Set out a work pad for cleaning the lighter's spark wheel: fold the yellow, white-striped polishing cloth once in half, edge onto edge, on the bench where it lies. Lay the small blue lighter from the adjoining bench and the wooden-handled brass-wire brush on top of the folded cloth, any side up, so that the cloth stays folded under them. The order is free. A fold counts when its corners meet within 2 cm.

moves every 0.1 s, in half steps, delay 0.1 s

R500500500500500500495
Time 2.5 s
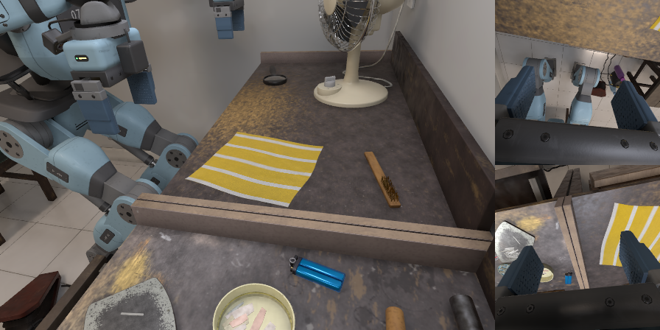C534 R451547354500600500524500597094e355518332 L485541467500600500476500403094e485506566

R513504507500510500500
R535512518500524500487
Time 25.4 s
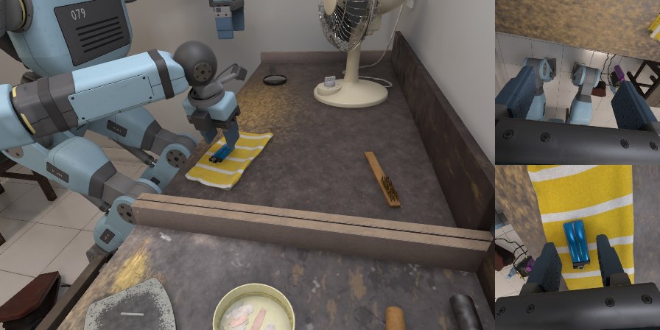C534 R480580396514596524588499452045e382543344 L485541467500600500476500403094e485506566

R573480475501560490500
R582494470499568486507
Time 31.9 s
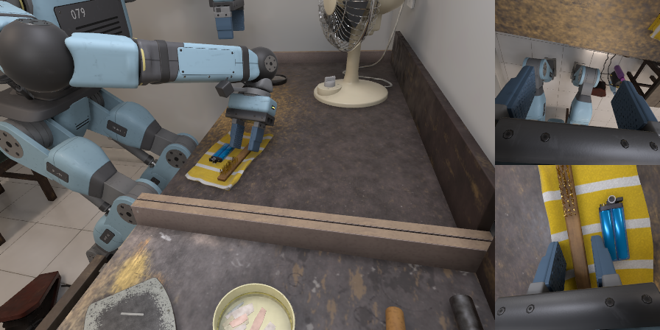C534 R490587394475582448410500544034e421525365 L485541467500600500476500403094e485506566

R480432484508498497500e472442466
R455436466515496495508e438460437
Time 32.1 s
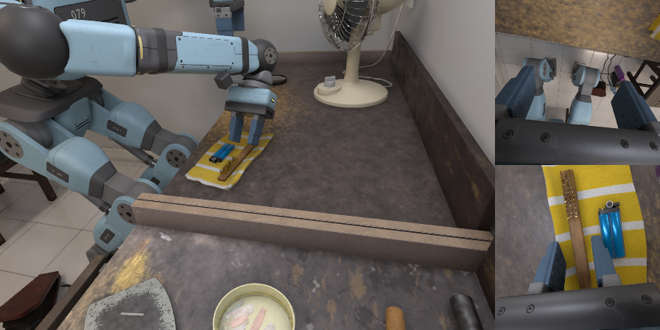C534 R490581393475582448410500544034e421518364 L485541467500600500476500403094e485506566

R434454450522494493500e412474421 Le500504500
R424468443527492492505
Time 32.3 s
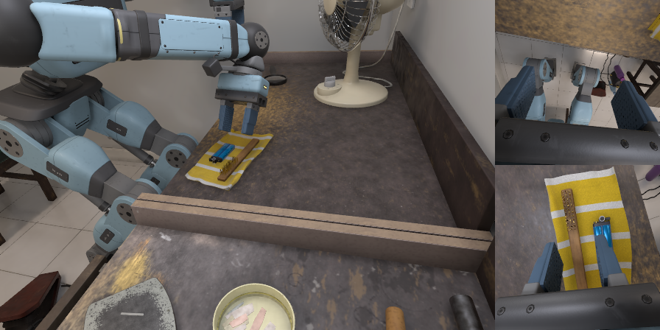C534 R485574390478585453409500542042e414513357 L485541467500600500476500403094e485506566

R420472439528492490500
R418472438529492489505
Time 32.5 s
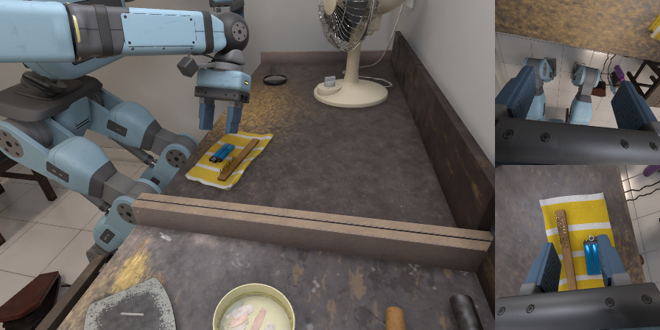C534 R479571386481589459408499540047e402512348 L485541467500600500476500403094e485506566

R420472439529494489500
R420474439528494490505
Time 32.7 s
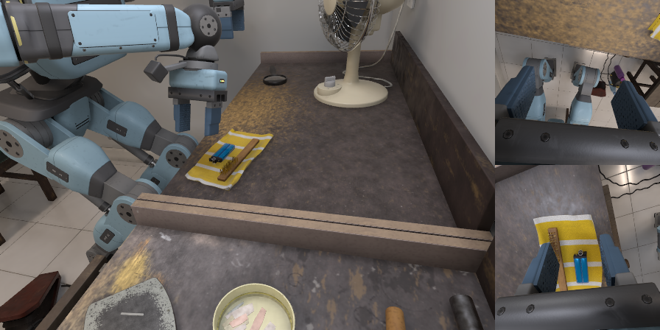C534 R468567377488595471407499536052e388511340 L485541467500600500476500403094e485506566

R420474442527492492500
R424474446527492492500
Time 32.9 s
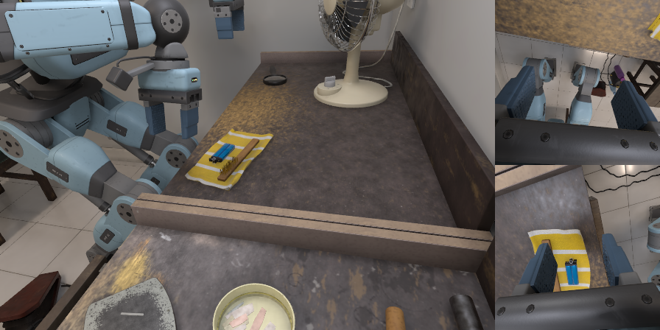C534 R459564371493598481406499534057e373511335 L485541467500600500476500403094e485506566

R439478454522494493500
R453484465517496497503
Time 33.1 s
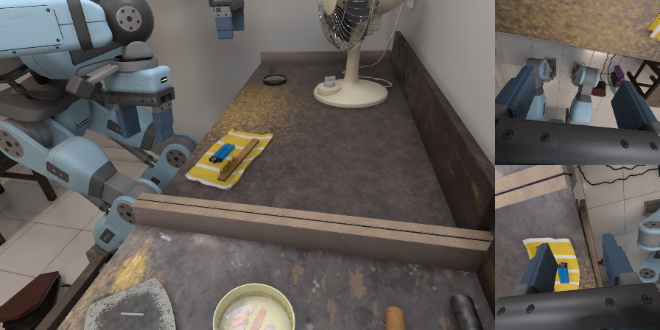C534 R450561365497600491405500530057e358511332 L485541467500600500476500403094e485506566

R471490478510496498500
R484494488506498497500
